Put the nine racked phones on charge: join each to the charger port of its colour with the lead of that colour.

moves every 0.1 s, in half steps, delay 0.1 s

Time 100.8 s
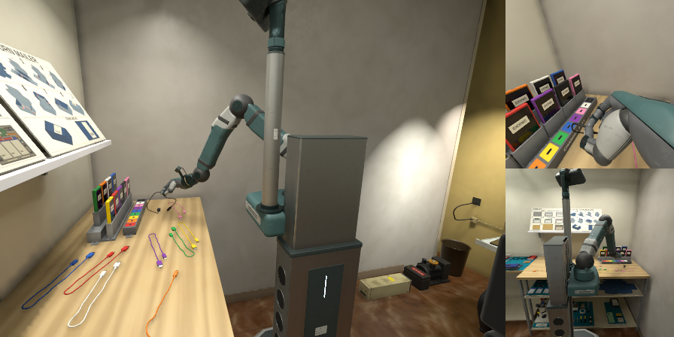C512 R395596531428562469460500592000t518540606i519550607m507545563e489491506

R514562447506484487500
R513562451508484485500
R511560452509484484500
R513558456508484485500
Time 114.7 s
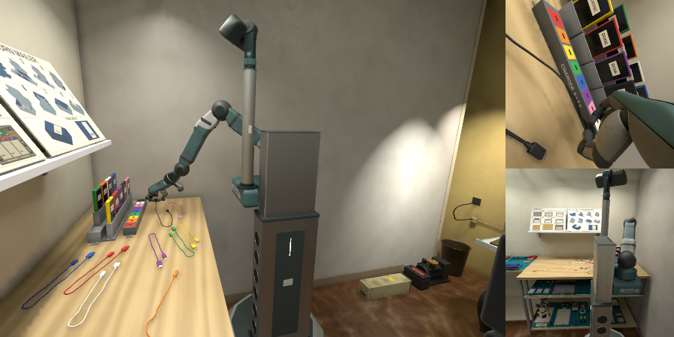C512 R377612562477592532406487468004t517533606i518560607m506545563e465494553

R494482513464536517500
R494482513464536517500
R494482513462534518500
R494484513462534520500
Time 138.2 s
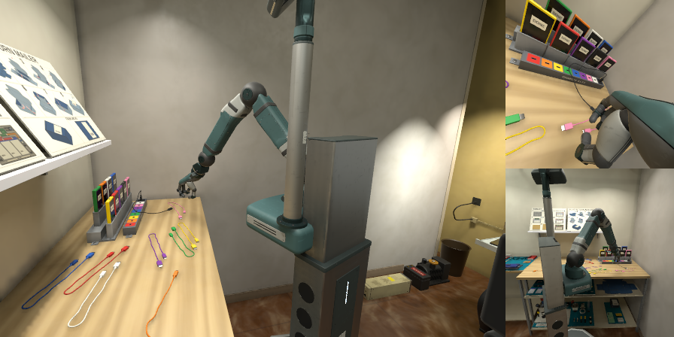C512 R421600528501600501411500545012t518528606i518566608m506543574e499481490

B500500553
R502500502 B500500543
B500500531
B500500518
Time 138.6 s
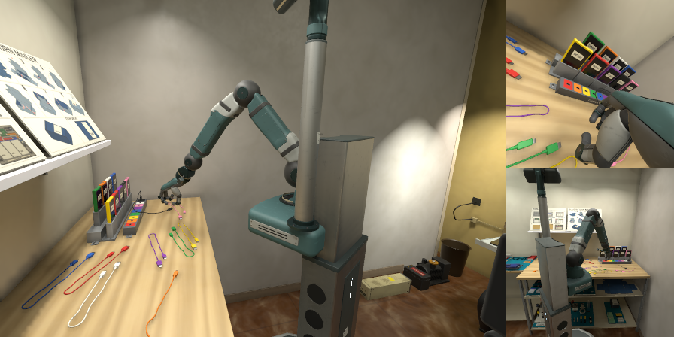C512 R411600508501600502405500531012t518528606i518566608m506543574e495481482

R499500502
hold
hold
hold
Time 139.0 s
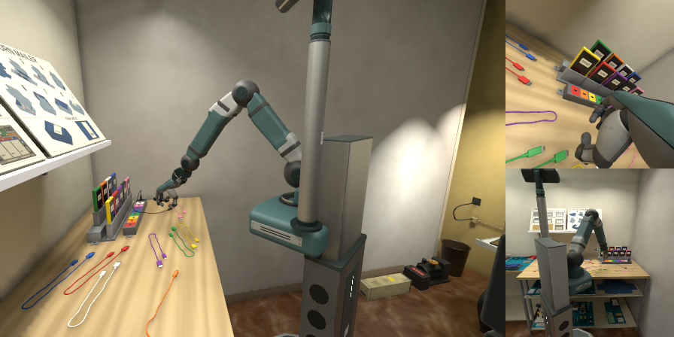C512 R410600505500600502404500529012t518528606i518566608m506543574e494481481

R491506524500504500500
R479512552500508500500
R470518579502510501500
R468520593502512499500
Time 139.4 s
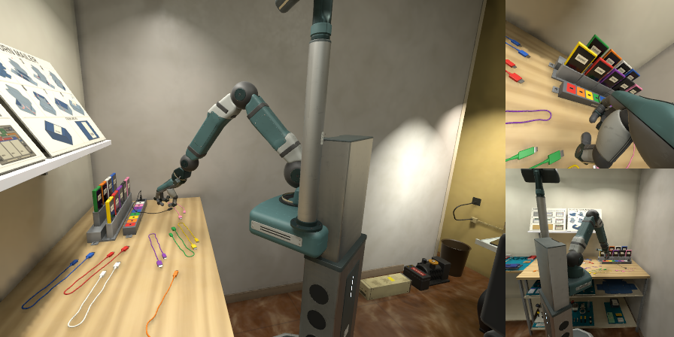C512 R408601510501600502405500532012t518528606i518566608m506543574e492483484

R472522600502512499500
R475522603502512501500
R479522604502512501500
R483520605502512501500
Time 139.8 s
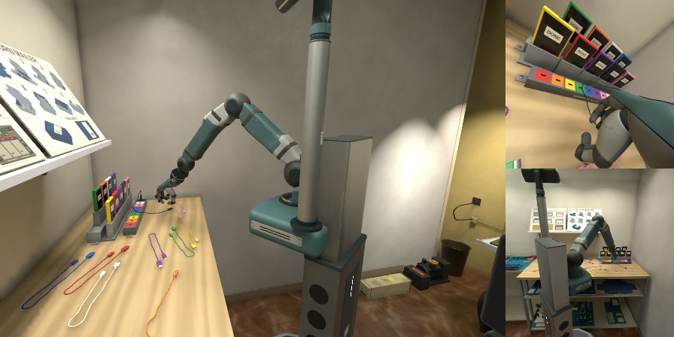C512 R401606533502600503409501541012t518528606i518566608m506543574e485495496

R487520606502512501500
R492522604504512501500
R497528586502510501500
R501536565502506501500
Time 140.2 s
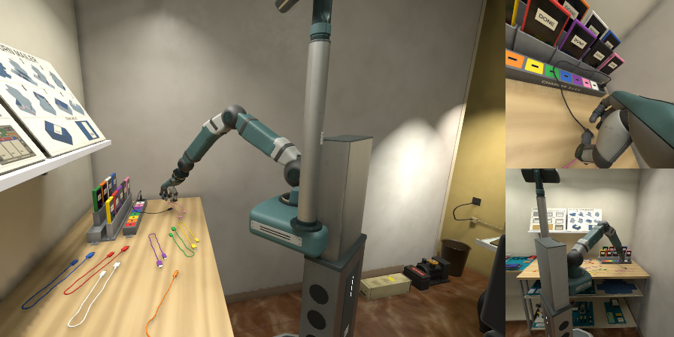C512 R398611555503600504413500549012t518528606i518566608m506543574e482505505

R501544535502504501500
R501546513
R501530502
hold
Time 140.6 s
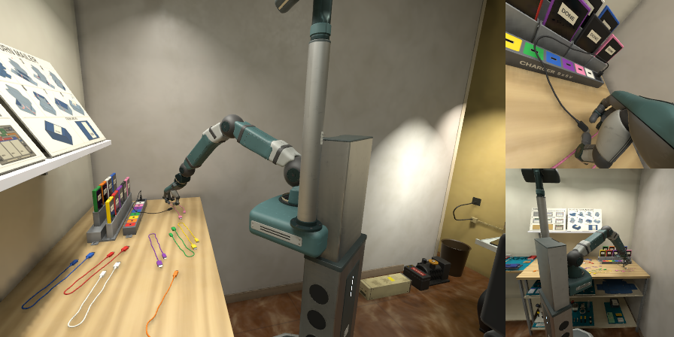C512 R398619562503600504414500551012t518528606i518566608m506543574e480512509

hold
hold
R500500500
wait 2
R493506504499502502500t500505500i500495500
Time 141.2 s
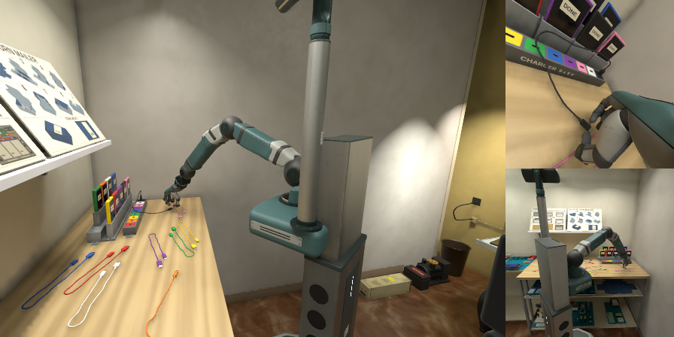C512 R398620562503600504414500551012t518528606i518566608m506543574e480512509

R485512508498504501500
R488516507i500495500
R495514503i500495500
R500506500i501495500
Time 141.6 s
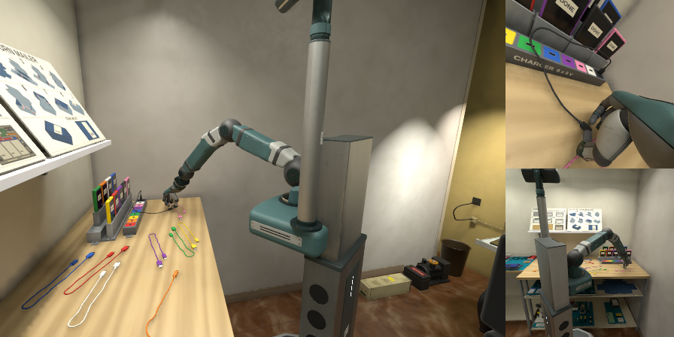C512 R396623563502600503415500553005t518533606i518561608m506543574e479516510

Rt500498500i500499500
R500504500t500500499i500498499m500500499
R500508500t500503500i500498500m500501500
hold
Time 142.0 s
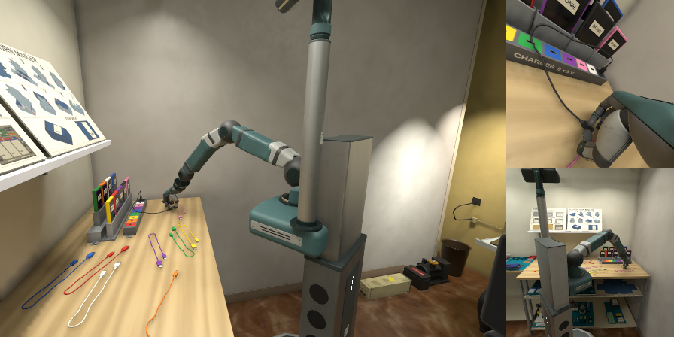C512 R396624563502600503415500553003t517533606i518558607m506543574e479517510

Rt500504500
R498506499t500501499i500500501
R495506503t500503498i500498499m500500497
R493506504i500497499
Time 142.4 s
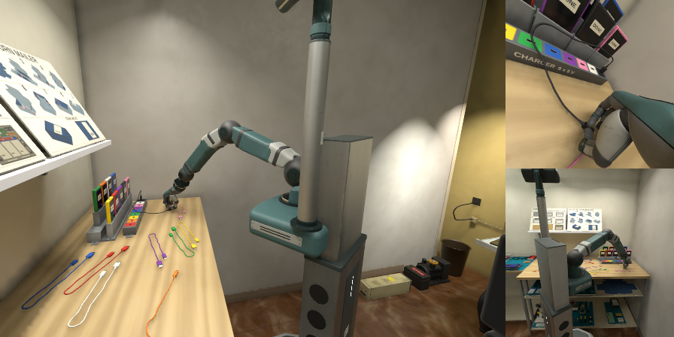C512 R396624563502600503415500553000t518536606i519555607m506544574e478517510

R495506505m500500497
R495506503t500502500m500500497
R496508505t500499502i499505503m500500502
R492508506i499506504m500499503
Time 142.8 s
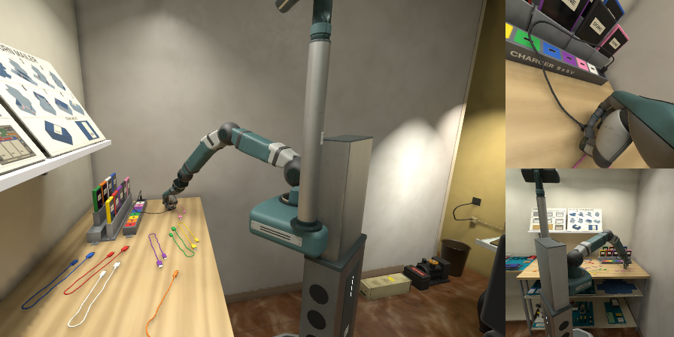C512 R394625564502600503415500553000t517538605i519552605m507544570e478519510

R489510509i498507505
R492512506t500500501i498506504m500500502
R497510503i499502501
R500510500i500499499
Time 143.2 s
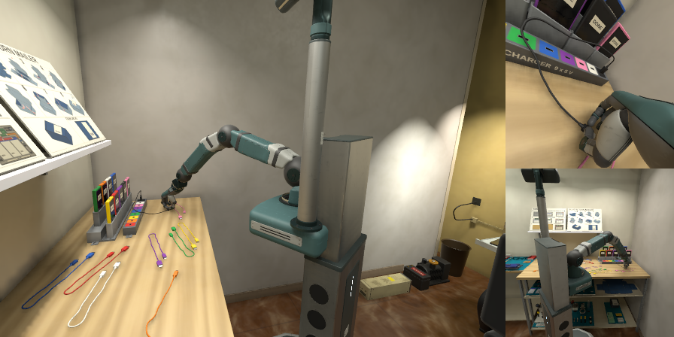C512 R393626565502600503415500553000t518538605i518559609m507543574e477522511

Ri500497498
Rt500499503
Ri500498499
Rt500498502
Rt501500500i501496498m500500498
R500510500t501501499i501495497
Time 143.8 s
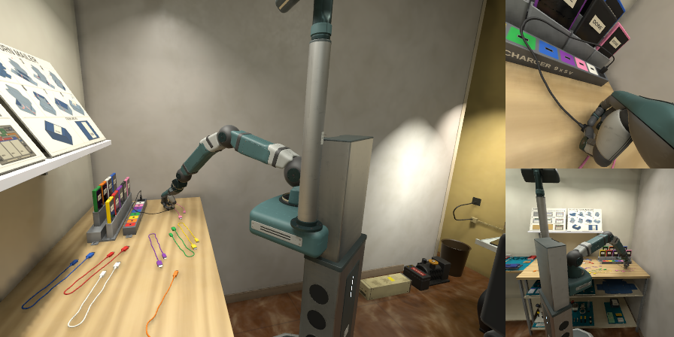C512 R392626565502600503415500553000t517538605i518558608m507544574e477522511

R500512500t501500500i501497498
R502514499t500497501i500500499m500500501
R502512499t500495503i500503501
Rt500494504i499503501
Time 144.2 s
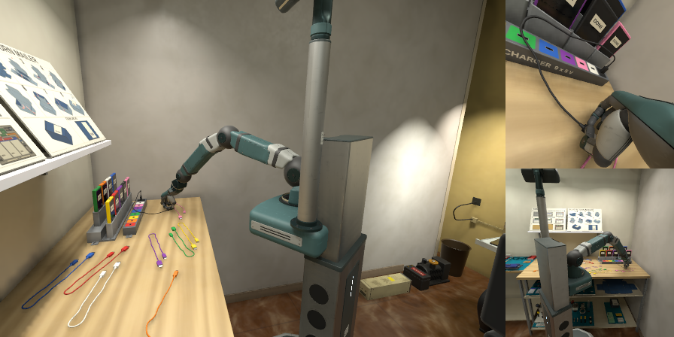C512 R392627565502600503415500553000t518540602i519557607m507543573e477522511

Rt500493505
Rt500492506
Rt500491506
Rt500491507
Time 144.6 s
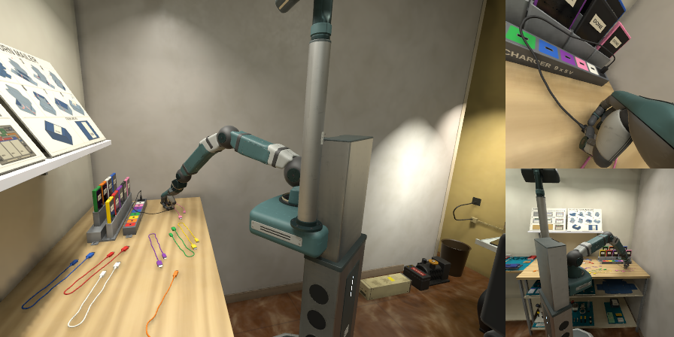C512 R392626565502600503415500553000t518538603i518559608m507544574e477523511

R504512501t500491506
R499502502500500500500
hold
Rt500494505
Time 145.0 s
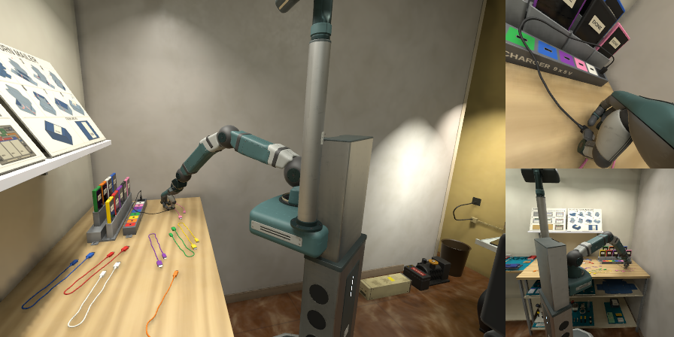C512 R392625565502600503415500553003t518533607i518559608m507544574e477522511

Rt500495504
R500500500
Rt500496503
Rt500497502
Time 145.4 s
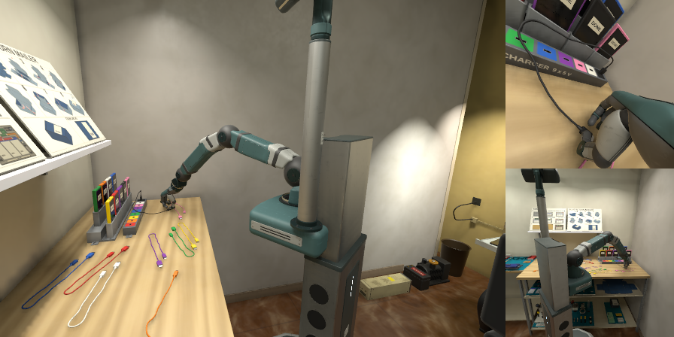C512 R392625565502600503415500553006t517531609i518559608m507544574e477522511

Rt500499501
Rt500501500
Rt500503499
Rt500504498
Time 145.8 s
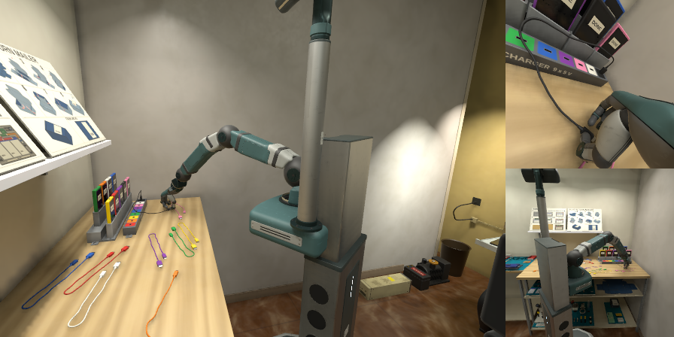C512 R392626565502600503415500553006t517530609i518559608m507544574e477522511

Rt500504497
Rt500502498i500501500
hold
hold
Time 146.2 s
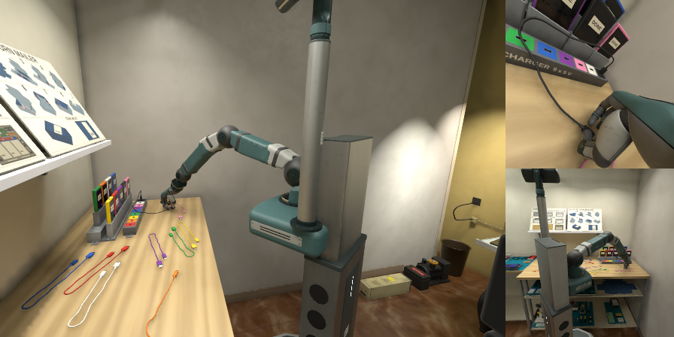C512 R392625565502600503415500553003t517534607i518560608m507544574e477522511

hold
hold
hold
Rt501499500i500502500
hold
Rt500499500i500501500
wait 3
R500504500t500505500i500495500
R502514499
R505516497i500495500
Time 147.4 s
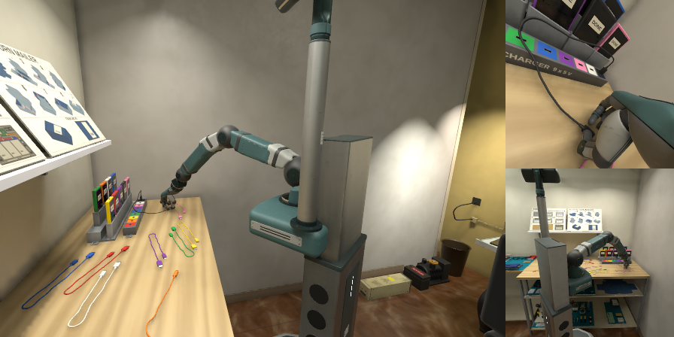C512 R392626565502600503415500553004t518533607i518561608m507544574e477522511

Rt500499499i500499499
R502504499t500500498i500498498m500500499
Rt501502498i501497498m500500497
hold
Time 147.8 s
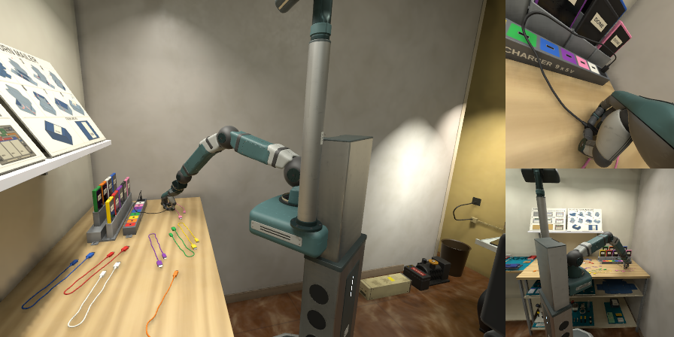C512 R392627565501600503415499553000t518535606i518557607m507544573e477523511

Ri500497499m500500497
Rt500503499m500500497
Rm500500497
Rm500500497
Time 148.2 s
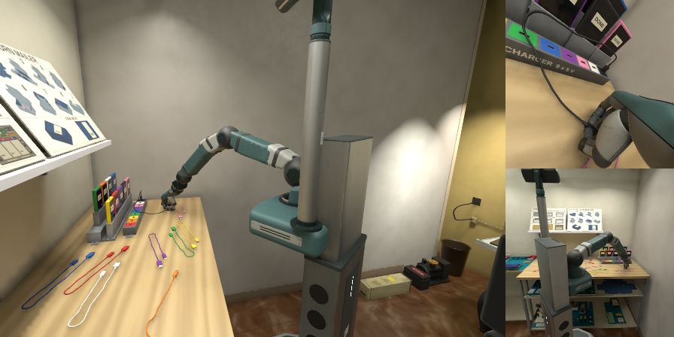C512 R393628565502600503415500553000t518536606i519556606m507544570e477523511

Rm500500497
Rm500500497
Rt500506497i501494498
R500504500t501509495i502492496m500501498
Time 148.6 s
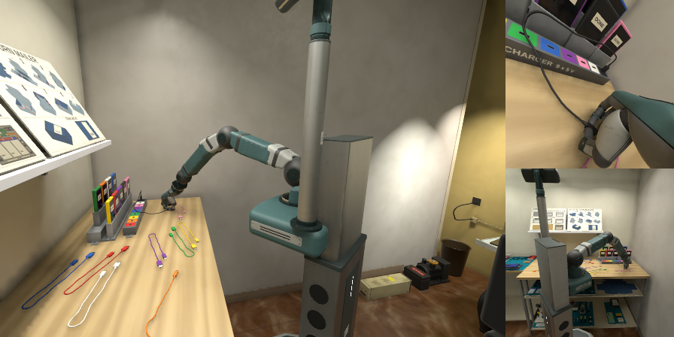C512 R393628565502600503415500553000t518537606i519556607m507544566e477523511

Ri502491496
Rt501509495i502491495
Rt501510495i501490495
hold
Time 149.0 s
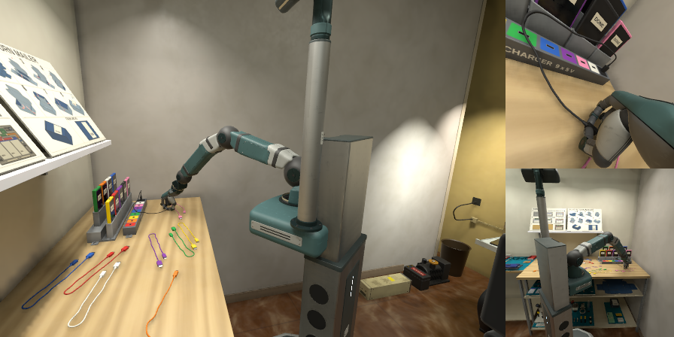C512 R393628565501600503415499553000t518538605i520555607m507545564e477523511

Rt501511495i500489495
hold
Rt502512494i501488493m500500499
hold
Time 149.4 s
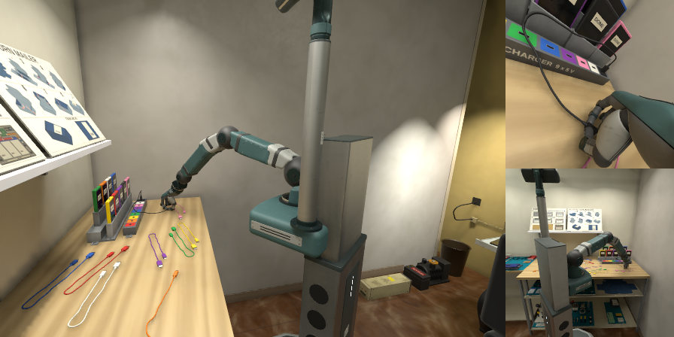C512 R392627565501600503415499553000t518538605i521555607m507545564e477523511

hold
hold
hold
hold
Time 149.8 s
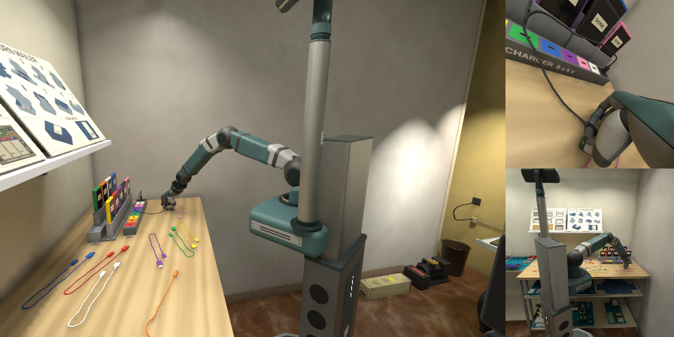C512 R392627565501600503415499553000t518538605i519555607m507545563e477523511

hold
R501482502
R501460502
R506444508500502500500
